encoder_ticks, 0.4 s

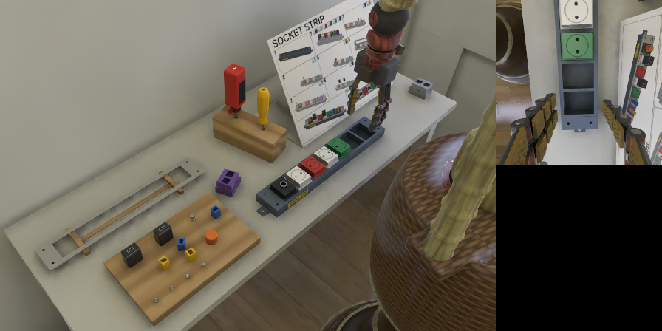R joints 7 11 44 108 3 16 -117, 443 -45 94, 1 1 -100, 95 30 1, 66. Torso joints 260. Base. Camera -268 649 879, 62 -31 -72, -44 -90 0
2126,2171,2549,3278,2079,2236,717,66,260,0,0,2048

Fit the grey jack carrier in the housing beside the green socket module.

2250,2219,2523,3209,2055,2281,602,66,260,0,0,2048
